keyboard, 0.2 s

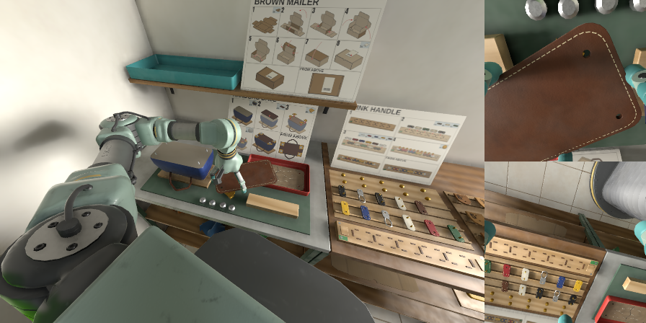R 454 287 7, 0 100 0, -86 0 50, 142, tips 0 -82 147, 71 41 147, -71 41 147. L -44 506 398, 3 99 13, -98 5 -17, 132, tips 0 71 148, 66 -38 147, -65 -37 147. Base. Camera 1404, 0 72 69, 100 0 0

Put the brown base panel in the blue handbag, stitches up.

L> d2 r20 s4 k2 e3 x15 middle -1 -1 0
